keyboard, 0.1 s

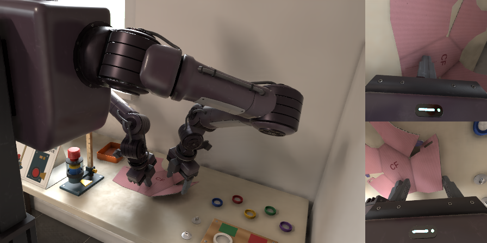R 30 570 841, -13 97 23, 63 25 -73, 73. L -74 626 904, 22 89 39, 45 -45 77, 0. Base. Camera 641, 3 38 93, 100 -9 0

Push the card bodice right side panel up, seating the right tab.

R> a1 r8 w5 i2 e1 x1
